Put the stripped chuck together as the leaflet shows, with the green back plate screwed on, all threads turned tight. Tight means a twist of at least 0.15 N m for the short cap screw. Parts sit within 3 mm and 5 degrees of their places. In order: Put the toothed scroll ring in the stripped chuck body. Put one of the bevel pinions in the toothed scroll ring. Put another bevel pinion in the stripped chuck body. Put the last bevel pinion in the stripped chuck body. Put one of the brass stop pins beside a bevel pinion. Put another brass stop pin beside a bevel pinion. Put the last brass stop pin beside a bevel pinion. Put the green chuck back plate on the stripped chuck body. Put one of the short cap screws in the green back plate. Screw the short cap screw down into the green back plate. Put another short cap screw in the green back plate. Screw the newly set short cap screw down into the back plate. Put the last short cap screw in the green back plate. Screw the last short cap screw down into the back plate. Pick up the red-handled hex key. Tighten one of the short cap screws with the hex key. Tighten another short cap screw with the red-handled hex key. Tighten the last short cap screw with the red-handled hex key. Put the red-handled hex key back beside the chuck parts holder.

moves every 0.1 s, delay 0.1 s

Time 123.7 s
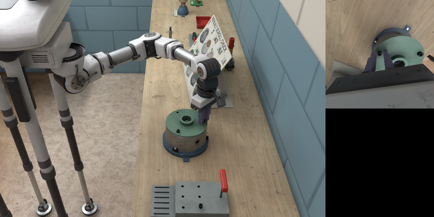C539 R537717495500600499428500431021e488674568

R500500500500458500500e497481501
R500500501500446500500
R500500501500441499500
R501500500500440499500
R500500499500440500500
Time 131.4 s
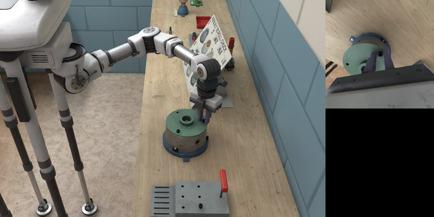C539 R537717495500600500589500455021e487668568

R500500500500439499500
R500500500500439499500
R500500500499439500500
R500500500499440500500
R501500500500440499500
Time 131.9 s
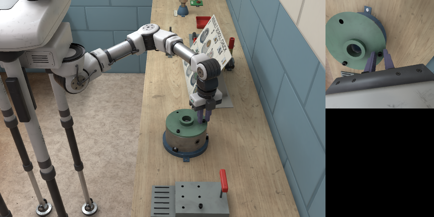C539 R537717495500600500579500561021e486664568

R500500500500439499500e499493499
R500500500500439499500
R500500500500439500500
R500499500500440500500
R500500500500440499500
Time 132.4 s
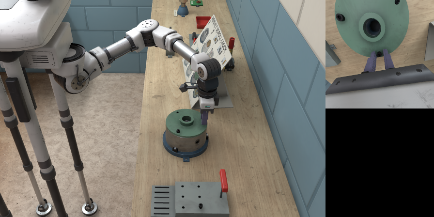C539 R537717495499600501479499598021e485659568

R500500500500439499500
R500500500499439499500e498491499
R500499500499440499500
R500500500500440500500
R500500500500441500478
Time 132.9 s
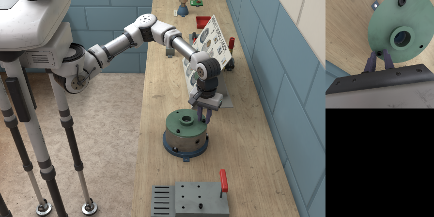C539 R537717495500600500406500535021e484655567

R500499500500452500500
R500500500500466500500
R501500500499482500500
hold
hold
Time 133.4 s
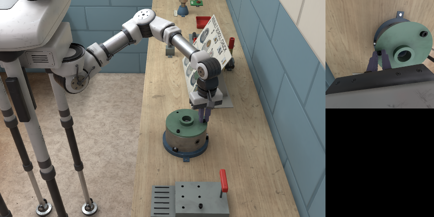C539 R537717495499600499404499471012e483649566

hold
hold
R501500500500512499500
R501500500501526500500
R500500500501542500500e504513502
R500501499500554500500
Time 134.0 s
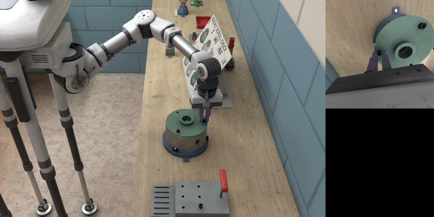C539 R537717495499600500400499496012e483650566

R500501499500560500500
R499501500500561501500
R499501500500561501500
R499501500500561501500
R498501500500561501500
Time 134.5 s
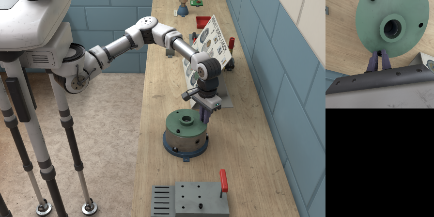C539 R538717495500600500461500592012e485658568

R498501500501561501500
R498501501501561501500
R498501501501561501500
R498501502501561501500
R498501502501561502500
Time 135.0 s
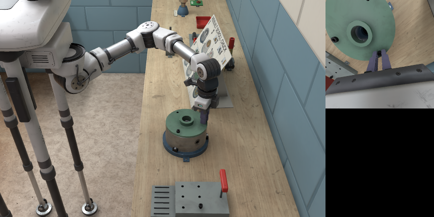C539 R538717494501600500557499582012e486662568

R498501502501560502500
R499501502501560501500
R499501502501561501500
R499502502501561501500
R499502502501560501500e501511501
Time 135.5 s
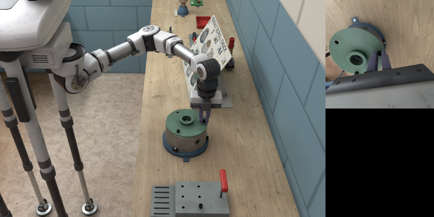C539 R537717494501600500599499484012e486667568

R500502502501560501500
R500502502501561501500
R500502502501561501500
R500502502501560501500
R500502502500560501500
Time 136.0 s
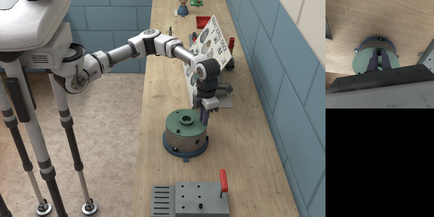C539 R537717494500600500529500404012e487671568

R500502501500561501500
R500502501500559500510
R500502501501548500509
R500502501501534500500
R500501500500518500500
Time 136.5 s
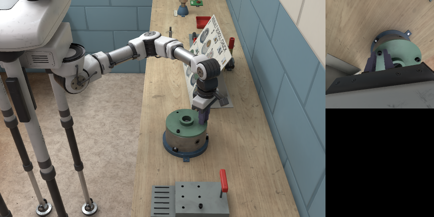C539 R537717495500600500435500424022e487673568

hold
hold
hold
hold
R500500500500488500500
R500500500500474500500
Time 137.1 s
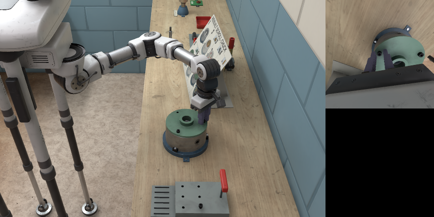C539 R537718495500600500433500426021e487673568

R500500500500459500500
R501500500500447500500e500499500
R501499501500441500500
R500499500500439499500
R500500500500439499500
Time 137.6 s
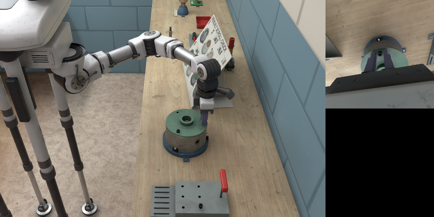C539 R538717495500600500510500400021e487672568

R500500500500439500500
R500500500500439500500
R500500500500440499500
R500500500500440499500e499498501
R500500500499439499500
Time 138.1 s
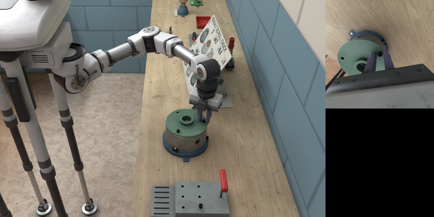C539 R537717495501600501594500465021e487668568

R500500500499439500500
R500500500500439500500
R500500500500439500500
R500500500500440499500
R500500500500440499500
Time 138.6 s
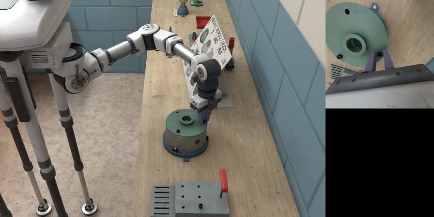C539 R537718495500600500572500570021e486665568

R500500500500439499500
R500499500500439499500
R500499500500440500500e498493500
R500500500499440500500
R500500500499439499500
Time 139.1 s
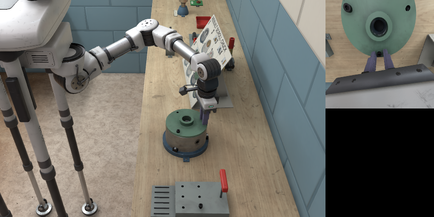C539 R537718495499600500459500591021e485659568

R500500500500439499500
R500500500500439500500
R501500500500440500500
R500499500500442500479
R500499500500452499500e498492498
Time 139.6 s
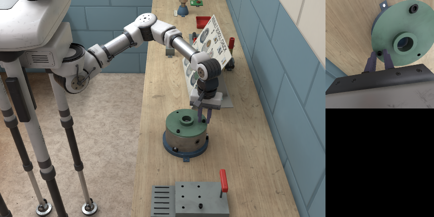C539 R537717495499600500400499503021e483652567

R500500500500466499500
R500500500500482500500
hold
hold
hold
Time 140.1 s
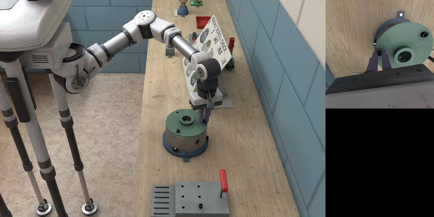C539 R537718495500600500404500472012e483651566

hold
R500500500500512500500
R500500500500526500500
R500500500500542500500
R500500500500554501500
R500500500500559501500
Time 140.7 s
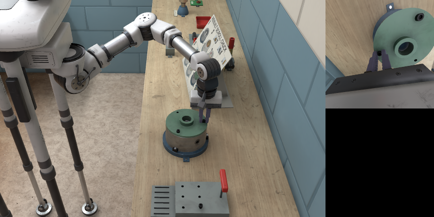C539 R537718495500600500402500517012e483653567

R499500500500560501500
R499500500500561501500
R499500500501561501500
R499501500501561501500
R498501501500560501500
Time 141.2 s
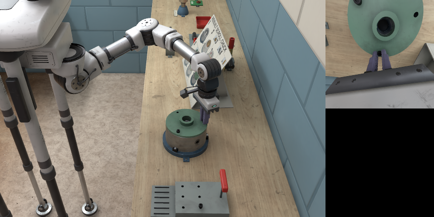C539 R538717494500600500472500596012e485659568

R498501501500560501500
R498501501501561501500
R498501501501561501500
R498501502501561501500
R498501502501561501500
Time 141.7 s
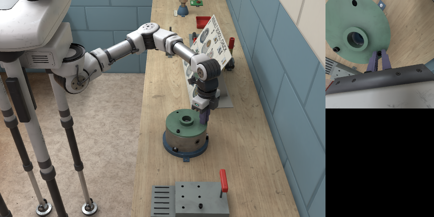C539 R538717494501600500582499558012e486665568

R499501502501560501500
R499501502501560501500e502511500
R499501502501560501500
R499501502501561501500
R500501502501561501500
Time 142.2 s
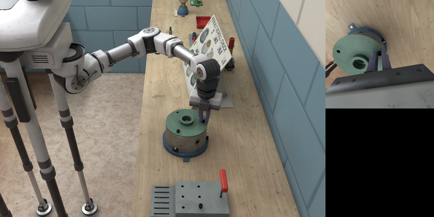C539 R537717494501600499593499462012e487669569

R500501502501560501500
R500501502501560501500
R500501502501561500500
R500501502501561500500
R500501501501560500500
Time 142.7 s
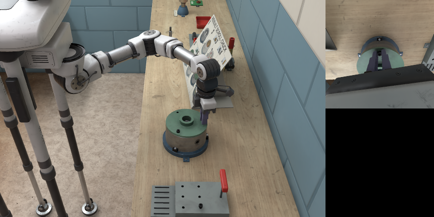C539 R537717494501600499506499400012e487672569

R500501501501558501510
R500501501501548501509
R500501501500534500500
R500501500500518500500
hold
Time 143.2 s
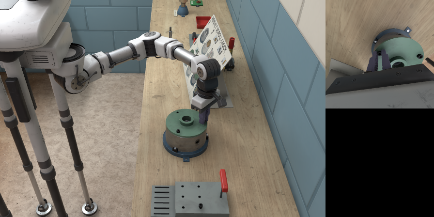C539 R537718495500600499429500429016e487673568

R500501500500501500500
R500500500
hold
hold
R500493500500499500500
R500485499500496500503
